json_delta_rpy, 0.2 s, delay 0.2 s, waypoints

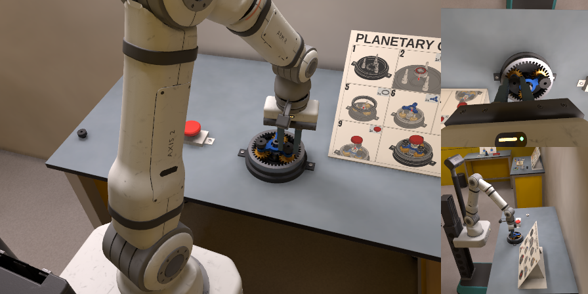R 446 -125 78, 0 0 -100, -16 99 0, 23. Camera -187 -273 710, 64 33 -70, 39 -92 -7

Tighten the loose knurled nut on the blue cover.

{"arm": {"position": {"x": -0.4, "y": -0.6, "z": 0.7}, "rotation": {"roll": 0.0, "pitch": 0.0, "yaw": -13.4}, "grip": 0.28}}
